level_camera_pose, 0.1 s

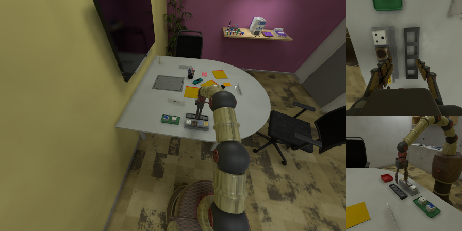R 240 878 710, 0 100 1, 17 -1 99, 73. Camera 984, 0 79 61, 100 0 0
R560719427500600501517499599073

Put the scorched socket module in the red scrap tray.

R555719417501600500517500599060
